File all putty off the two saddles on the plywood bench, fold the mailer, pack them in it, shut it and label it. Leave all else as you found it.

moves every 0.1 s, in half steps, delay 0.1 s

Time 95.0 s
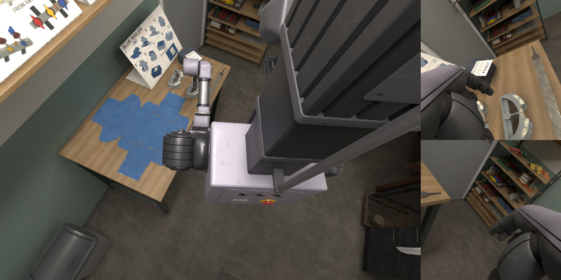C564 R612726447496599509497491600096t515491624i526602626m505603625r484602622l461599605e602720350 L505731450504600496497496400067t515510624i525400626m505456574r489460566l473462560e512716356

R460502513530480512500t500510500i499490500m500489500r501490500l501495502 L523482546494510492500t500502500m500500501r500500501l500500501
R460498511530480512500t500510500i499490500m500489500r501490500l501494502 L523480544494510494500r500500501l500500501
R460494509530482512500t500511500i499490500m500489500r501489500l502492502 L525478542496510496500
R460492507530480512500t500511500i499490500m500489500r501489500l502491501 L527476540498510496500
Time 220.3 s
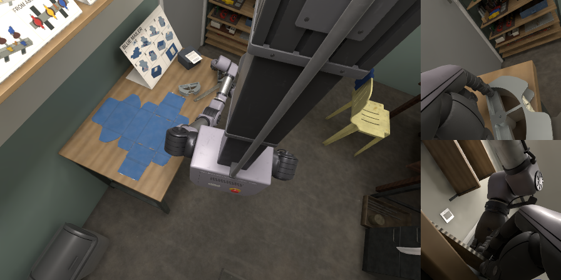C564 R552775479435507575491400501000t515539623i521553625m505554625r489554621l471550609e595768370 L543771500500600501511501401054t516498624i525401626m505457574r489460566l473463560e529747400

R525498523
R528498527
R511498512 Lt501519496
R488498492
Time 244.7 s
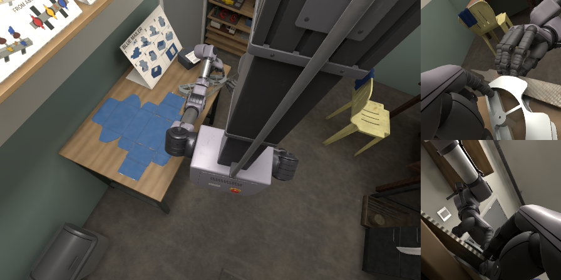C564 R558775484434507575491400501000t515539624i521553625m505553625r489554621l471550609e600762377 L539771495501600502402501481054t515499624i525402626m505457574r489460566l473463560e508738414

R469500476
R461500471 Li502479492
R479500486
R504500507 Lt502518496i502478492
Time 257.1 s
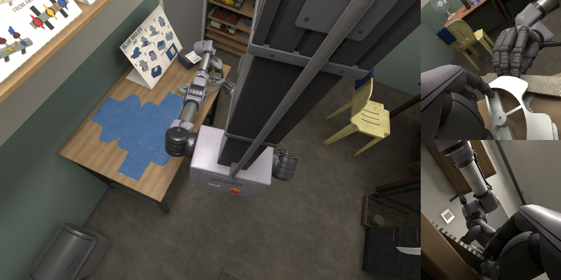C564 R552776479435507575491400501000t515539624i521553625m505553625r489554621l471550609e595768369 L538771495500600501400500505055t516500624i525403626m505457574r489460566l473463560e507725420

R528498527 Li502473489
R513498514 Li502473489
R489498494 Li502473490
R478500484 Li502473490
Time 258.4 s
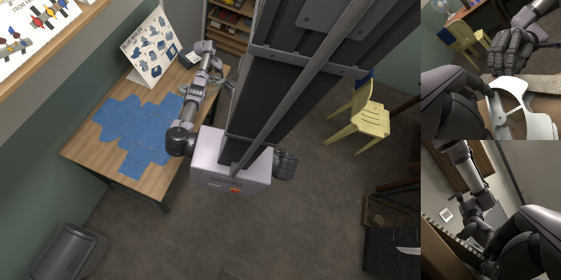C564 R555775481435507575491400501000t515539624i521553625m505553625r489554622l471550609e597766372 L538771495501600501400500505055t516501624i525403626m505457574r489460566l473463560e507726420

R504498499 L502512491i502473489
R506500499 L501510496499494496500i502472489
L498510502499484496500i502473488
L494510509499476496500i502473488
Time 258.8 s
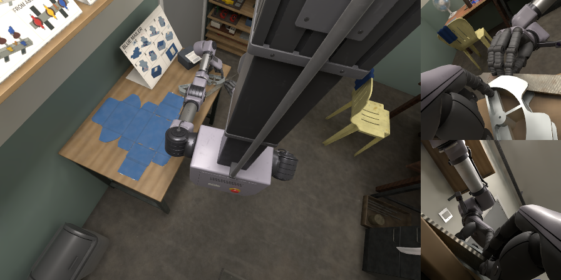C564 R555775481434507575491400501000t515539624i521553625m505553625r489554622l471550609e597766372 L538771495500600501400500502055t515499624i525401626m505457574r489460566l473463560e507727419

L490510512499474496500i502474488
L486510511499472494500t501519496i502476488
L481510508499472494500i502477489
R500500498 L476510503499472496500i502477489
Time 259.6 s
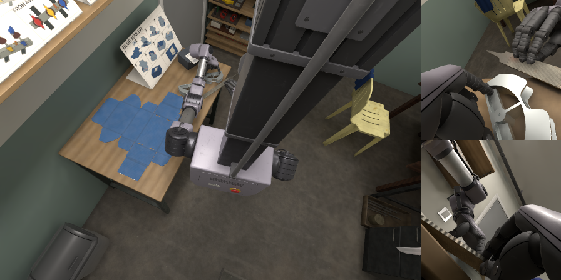C564 R557774482434508575491400503000t515539624i521553625m505553625r489555622l471550609e597766372 L531771500500600501407500462053t517496624i526398626m505457574r489460566l473463560e504738415

R512454510487500498500i498480490m500488494r500495498 L474512501501472496500i501486492
R505450505491502496500 L474512501499472496500t499521496i501488493
R505448503491502494500 L473512499499472496500t499520496i501489493
R504460501493500495500 L473510499502472498500i500487495
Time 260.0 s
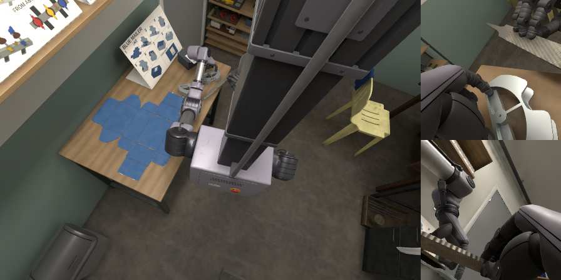C564 R559764484435516574489401512000t513538624i521551624m505554625r488558623l471550609e596769368 L526771501500600501417501444054t517498625i525401624m505457574r489460566l473463560e502744412

R502480500 L475510499502472498500t498518496i500486496
R500496498 L482510500502480498500i501486497
Rt509536481i498482491m500487493r500492497 L489510498502490498500i501485497
R500500498498502502500 L495510497i501485497
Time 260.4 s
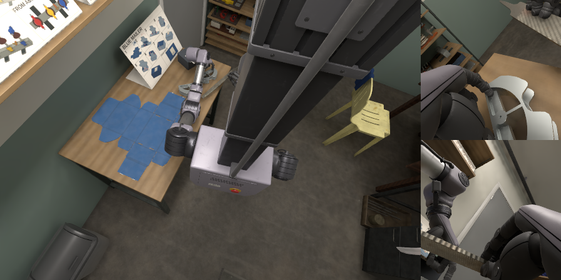C564 R560760484435519574487402514000t514538624i521551625m505554625r488558623l471550609e594770367 L522771501500600501428501431055t517500625i525402624m505457574r489460566l473463560e501748410

Lt498517495i501485496
Lt497517496i501485496
Li501484496
Lt497517496i501484496
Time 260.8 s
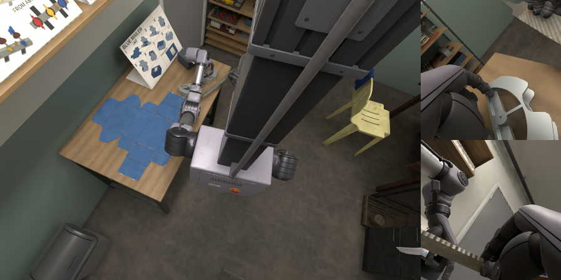C564 R560760484436519574487402514000t514538624i521551625m505554625r488557623l471550609e594770367 L522771501500600501428501431055t517500625i525402625m505457574r489460566l473463560e501748410

Li501484495
R495506495500500502500 Lt498505498i500496498
R485518487503500505500 Lt498499499i500504499
R478530480506500509500 Lt498498500i499506499
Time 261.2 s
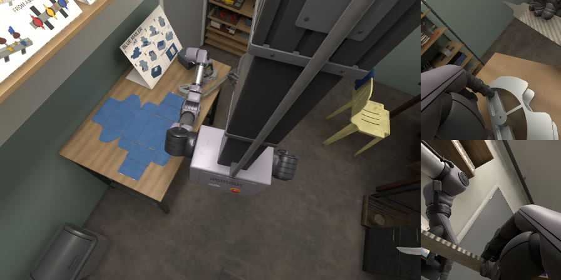C564 R559761484436518574488402513000t514538624i521551625m505554625r488557623l471550609e593770366 L522771501500600501428501430055t517500624i525402627m505457574r489460566l473463560e501748410

R473534479508500509500 Lt499496500i500506499
R478534484507500507500 Lt499495501i500501500
R488534492509500502500 L498504498t500476499i499517500m500500498r500500498l500500498
R498536498508500500500t509536481r500492496 L498496498t501460495i497534497m500500497r500500497
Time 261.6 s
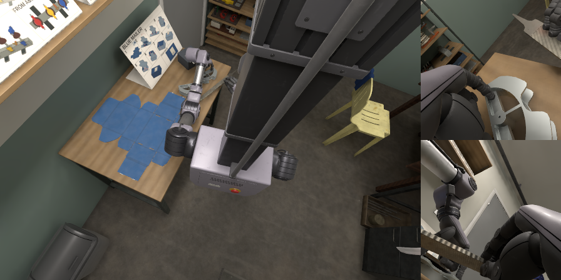C564 R554768480435510575492401507000t514538624i521551625m505554625r488557623l471550609e592771365 L522771501500600501428501431050t516498624i525408626m505457574r489460566l473463560e501748410

R500536500508498498500 L500480500t502454490i497541492m500500497l500500497
R500534500506498499500 L500460502t498507501i500497500m500500502r500500502l500500501
R500524502500500502500t508536480i498481490r500496499 L498444502t498526504i502479502l500500502
R500516502497500505500 L498450500t498531504i502474503
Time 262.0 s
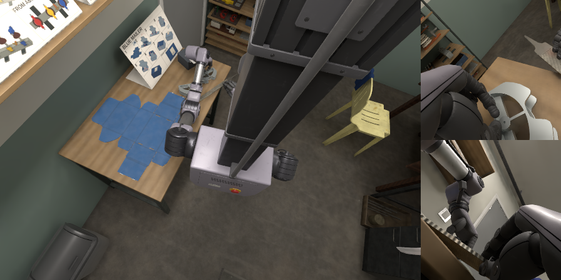C564 R554776480435507576492400502000t516538624i521552625m505553625r489553621l471550609e596767371 L522765501501600502428502431009t516469623i522434625m505457573r489460565l473463558e501747410

R500508502 L500474500t500518500i502485500
R500502500498500500500 Li501492500
Lt500505500
hold
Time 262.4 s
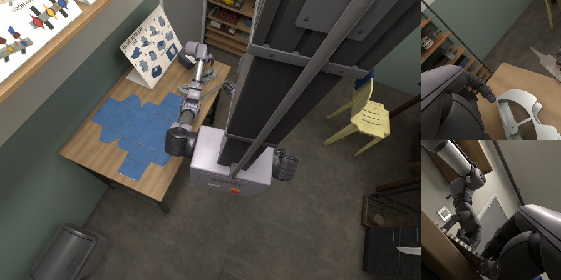C564 R554777480435507576493400503000t516538624i521553625m505553625r489553621l471550609e597766372 L522760501501600502428502431044t515494624i524412626m505457574r489460566l473463559e501745412

hold
R500506502496500503500 L500498502
R501510504495500505500 L501496504
R501508504
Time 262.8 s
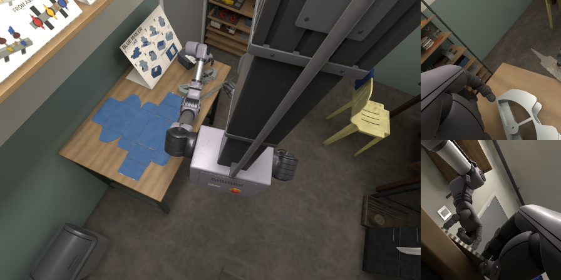C564 R554778480435507575494400505000t516538624i521553625m505553625r489553621l471550609e596766372 L522760501501600502428502431046t515496624i524412626m505457574r489460566l473463559e501745412

hold
hold
hold
hold
Rt505528487i499485493m500491495
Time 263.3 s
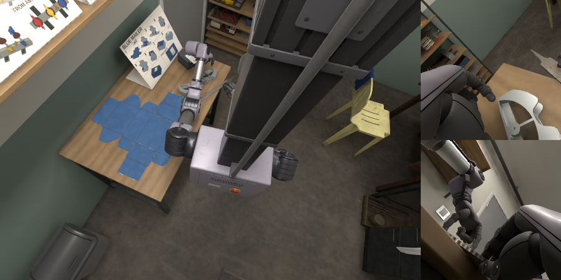C564 R554779480435507575495400505000t516538624i521553625m505553625r489554621l471550609e597765373 L522759501501600502428502431046t515496624i524412626m505457574r489460566l473463559e501744412

Rt501510497i500495498m500497499r500499500
Rt500499500i500501500m500501500r500501500
Rl500501500
Rt500499500r500501500l500502500
R500502500i500500499m500500499r500501500
Rt500497500i500502500m500502500r500503500l499504500
Rt500494500i501507500m500507500r499506500l499505500
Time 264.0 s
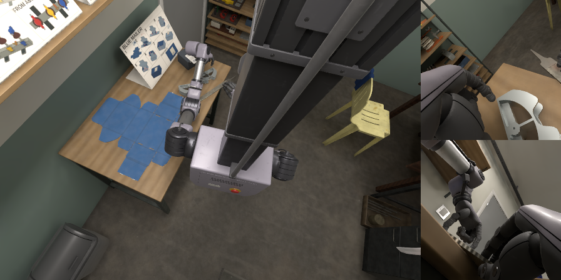C564 R554779480435507575495400506005t516536624i521555625m505556625r488556622l471551609e597765373 L522759501501600502428502431046t515496624i524412626m505457574r489460566l473463559e501744412

Rt500492500i501512500m500512500r499510500l497514500
Rt499492500i501511499m500511499r499510500l497515500
Rt499495500i501506500m500506500
Ri500501500m500501500
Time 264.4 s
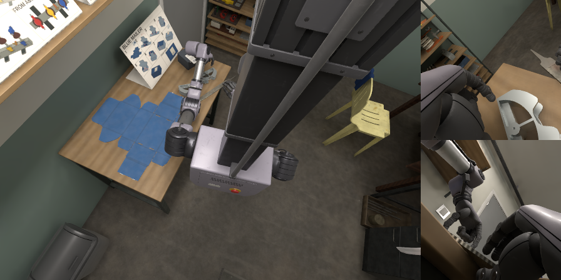C564 R554779480435508575495400506023t516528624i522566625m505566625r488565622l468564609e597765373 L522759501501600502428502431046t515496624i524412626m505457574r489460566l473463559e501744412

hold
hold
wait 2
R502500498
R513500485
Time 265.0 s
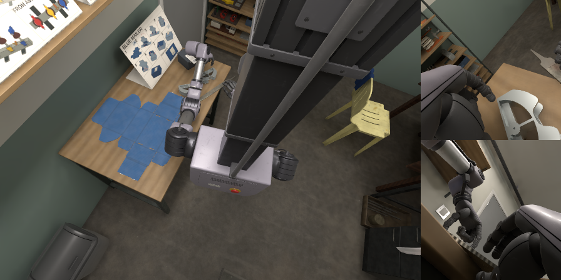C564 R554779480435507575495400506027t515526624i522567625m505568625r487568622l467569609e597765373 L522759501501600502428502431046t515496624i524412626m505457574r489460566l473463559e501744412

R525500472
R529500463
R529500463
R530500465 L500500500500498500500
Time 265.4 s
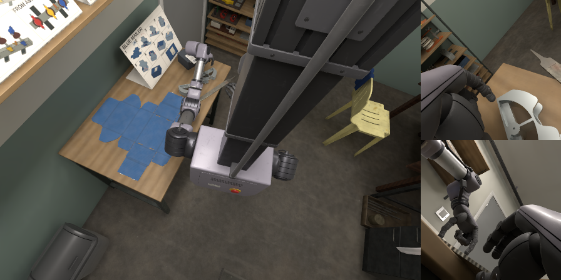C564 R560779474435508575495400506027t515526624i522567625m505568625r487568622l467569609e597772365 L522760501501600501428502431046t515496624i524412626m505457574r489460566l473463559e501744412

R527498470
R516500480502500500500 L500500500
R505500493
hold
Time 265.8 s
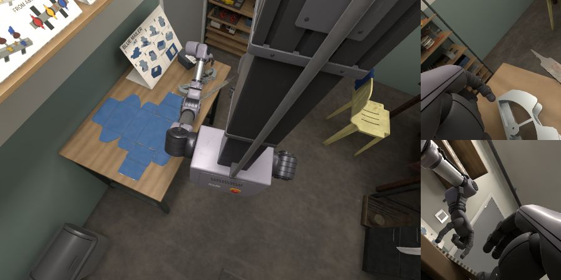C564 R564779469435508575495400506027t515526624i522567625m505568625r487568622l467569609e599776357 L522760501501600501429502430046t515496624i524412626m505457574r489460566l473463559e501744412

hold
hold
hold
R502500502
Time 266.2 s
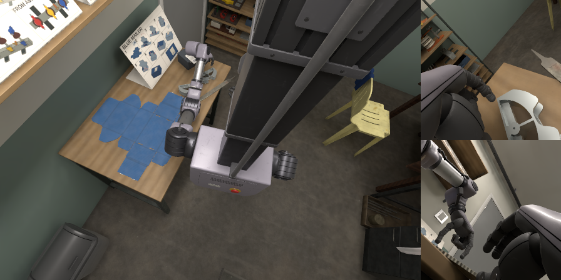C564 R564779469435507575495400505027t515526624i522567625m505568625r487568622l467569609e599776357 L522760501501600501429502430046t515496624i524412626m505457574r489460566l473463559e501744412

hold
hold
hold
R539500519495494487500 Lt500502500i500498500
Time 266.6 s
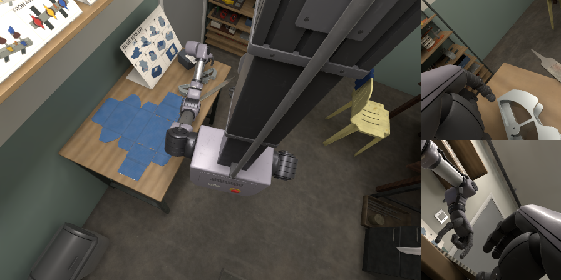C564 R564779469435507575495400505027t515526624i522567625m505568625r487568622l467569609e599776357 L522759501501600502429502430046t515496624i524412626m505457574r489460566l473463559e501744412

R577500539490490471500 Lt500505500i500495500
R600498549487490466500 Lt500508500i501492500
R599498543485492466500 L508500498498500498500t500510500i501490500
R595500536481496469500 L527508474493500495500
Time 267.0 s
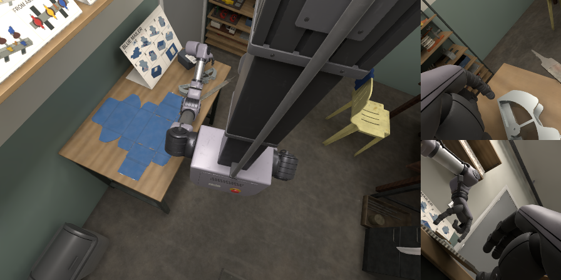C564 R581779477433526570475404511027t515526624i522567625m505568625r487568622l467569609e610771364 L523759501502600501429502430056t515502624i525405626m505457574r489460566l473463559e501744412

R601502532477498470500 L551514449490498492500t500504500
R603500526476500472500 L565518440488496490500
R605496523476504472500 L569518439488496490500
R604496520474506475500 L567518439488498490500
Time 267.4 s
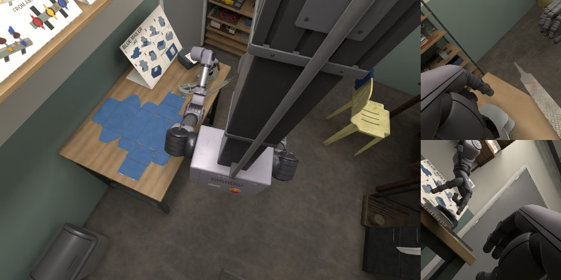C564 R603780483440551562455415526027t515526624i522567625m505568625r487568622l467569609e623761373 L534762490508600494430501429065t515508624i525399626m505457574r489460566l473463559e507750407

R603496514473506477500 L565518440485498489500
R604494507471508479500 L566518442485498489500
R602492501471512479500 L561516447488498490500
R604488497471514479500 L538510466
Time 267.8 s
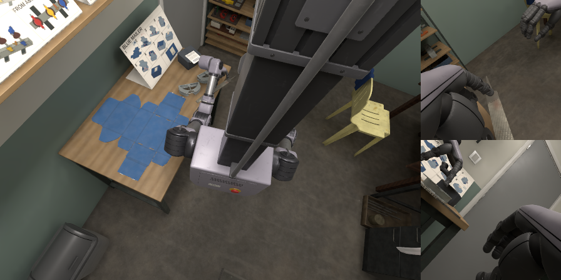C564 R627780485453572552444431545027t515526624i522567625m505568625r487568622l467569609e632750378 L549766477516598485431500427065t515508624i525399626m505457574r489460566l473463559e517756398

R602486491470514482500
R600484488470516484500 L500500500
R601480483471518486500
R600478478472520485500
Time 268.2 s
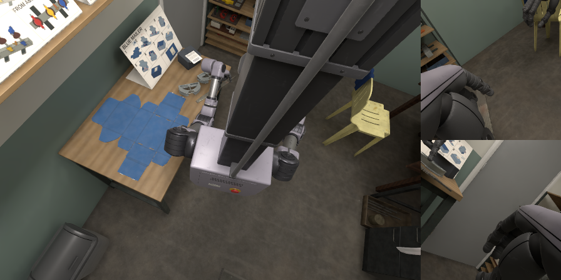C564 R650777482469587538442451565027t515526624i522567625m505568625r487568622l467569609e640741381 L552767474517597484432500427065t515508624i525399626m505457574r489460566l473463559e520758395

R597476474472520485500
R596472470473522487500
R592466471475522489500
R589464467477524488500
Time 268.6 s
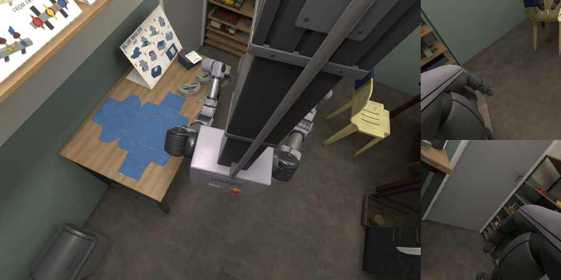C564 R673772475483596523451471582027t515526624i522567625m505568625r487568622l467569609e646731382 L552767474517597483432500427065t515508624i525399626m505457574r489460566l473463559e520758395

R587460464479524488500
R587458458480526490500
R583456458482528489500
R583452456482528489500
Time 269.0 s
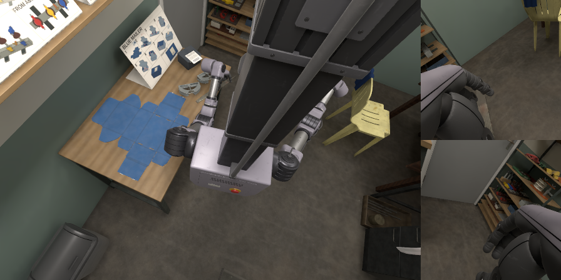C564 R692763466493599510466488593027t515526624i522567625m505568625r487568622l467569609e651722381 L552767474517597483432500427065t515508624i525399626m505457574r489460566l473463559e520758395

R573454458486526491500
R546472474493516493500
R514492491
hold
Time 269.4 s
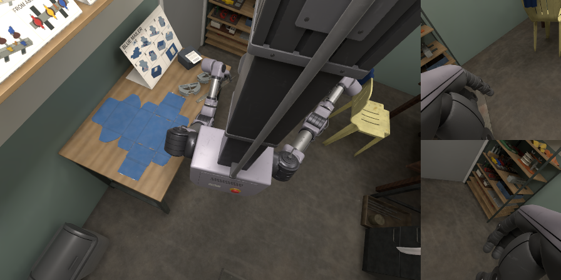C564 R706756459500600502481498598027t515526624i522567625m505568625r487568622l467569609e655717380 L552767474517597483432500427065t515508624i525399626m505457574r489460566l473463559e520758395

R498500500500500500500
hold
L500502500
L498514502
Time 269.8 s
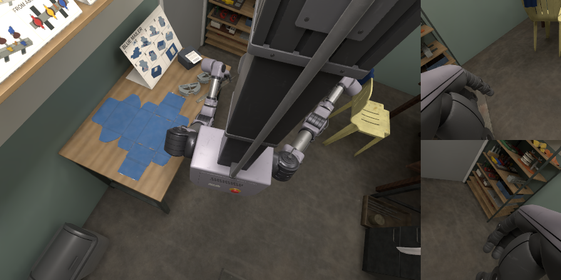C564 R705756459500600502481498598027t515526624i522567625m505568625r487568622l467569609e655717380 L552767474517597483432500427065t515508624i525399626m505457574r489460566l473463559e520758395

L498526502
L498532502
L496532501
L496528503
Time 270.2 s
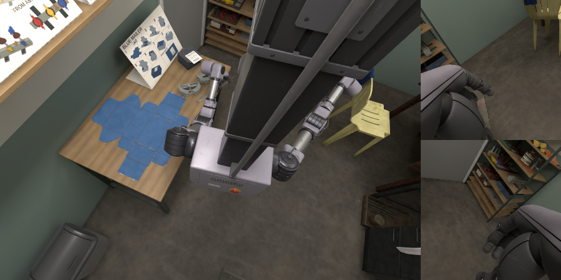C564 R705756459500600502481498598027t515526624i522567625m505568625r487568622l467569609e655717380 L552773474517597483432499427065t515508624i525399626m505457574r489460566l473463559e519759394

L495524505
L492514510
L490502512500498500500
L488500513503492504500
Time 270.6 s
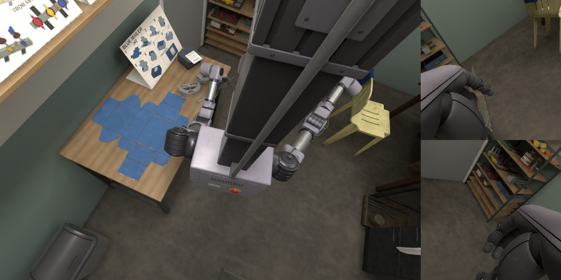C564 R705756459500600502481498598027t515526624i522567625m505568625r487568622l467569609e655717380 L550777476517597483432499427065t515508624i525399626m505457574r489460566l473463559e518761394

L490500512507486505500
L492500510507482507500
R500500500 L492500510508482509500
L490500512508482509500
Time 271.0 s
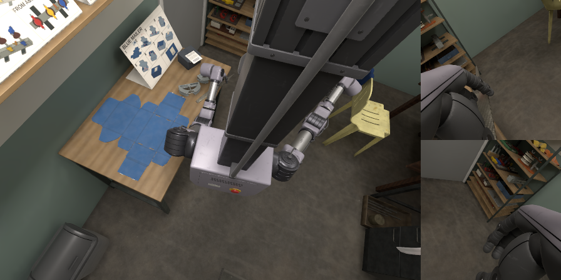C564 R705756459500600502481498598027t515526624i522567625m505568625r487568622l467569609e655717380 L548777478515598489440500420065t515509624i525400626m505457574r489460566l473463559e518761393

L490500512506482507500
L490500512506482509500t499499500i500499500
L490500512506482509500
L490500512505482505500
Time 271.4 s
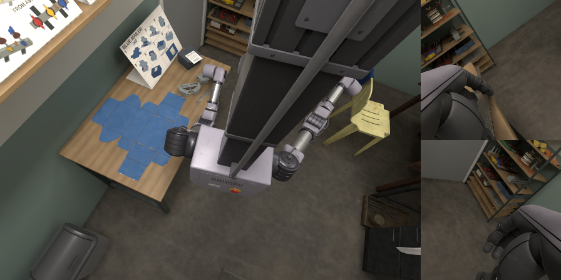C564 R705756459500600502481498598027t515526624i522567625m505568625r487568622l467569609e655717380 L546776481509599495452500412065t515508624i525399626m505457574r489460566l473463559e522761391

L490498510502482502500
L495494505500488498500
L504486499499498496500
L507470496496500493500
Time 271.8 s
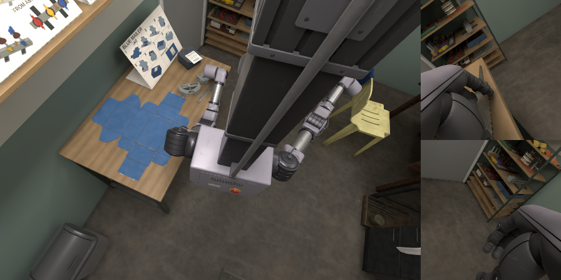C564 R705756459500600502481498598027t515526624i522567625m505568625r487568622l467569609e655717380 L544776483510599497461501408065t515508624i525399626m505457574r489460566l473463559e523761390

L509456496494500489500
L507446496493500487500
L507440496493500487500
L504462497494500491500
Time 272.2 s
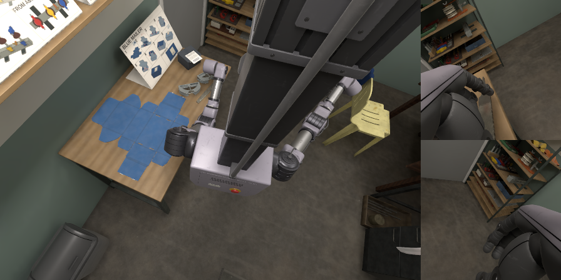C564 R705756459500600502481498598027t515526624i522567625m505568625r487568622l467569609e655717380 L546765482518598493461500408065t515508624i525399626m505457574r489460566l473463559e523758393

hold
hold
hold
hold
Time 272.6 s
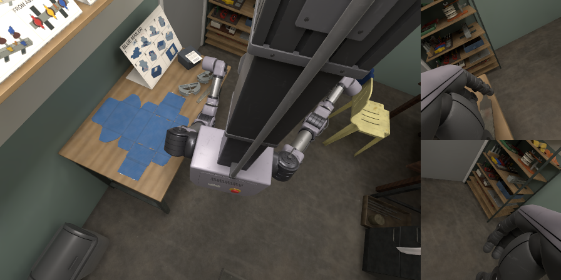C564 R705756459500600502481498598027t515526624i522567625m505568625r487568622l467569609e655717380 L547762482521597491461500408065t515508624i525399626m505457574r489460566l473463559e522756395

Ri500502501m500499500
Rt500491502i501511503m500492496r500495498l500498500
Rt500478502i502524502m500479477r502479485l503486495 L500500500
Rt500468500i503531499m500478461r502473467l505472480
Rt500471497i502525497m500487459r501479452l505472462
Rm500497478l502485461
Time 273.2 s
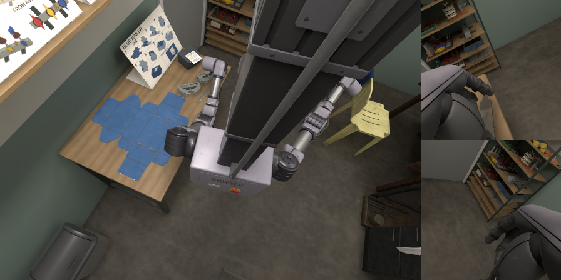C564 R705756459500600502481498598048t515506626i524591628m505547601r489547605l471552602e655717380 L547762482521597491461500408065t515508624i525399626m505457574r489460566l473463559e522756396

Rm500498491l500498475
Rm500500495r500500494l500500490
Rr500501496l500500495
Rl500500496 B499500502
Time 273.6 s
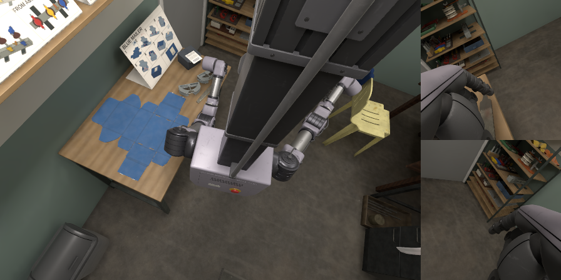C564 R705756459500600502481498598070t515488623i526604625m505543577r489539569l473538563e655717380 L547762482521597491461500408065t515508624i525399626m505457574r489460566l473463559e522756396

B498501507
B495503514
B492504523
B489505531
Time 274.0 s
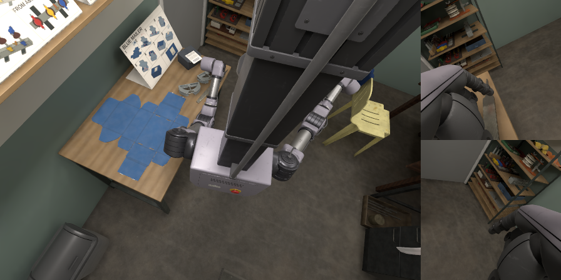C564 R702755462500600502479498598071t515488623i526604625m505544574r489540566l473538559e653717381 L543762481521597491463500407065t515508624i525399626m505457574r489460566l473463559e520756394

B487506537
B485507544
B483507550
B480508557
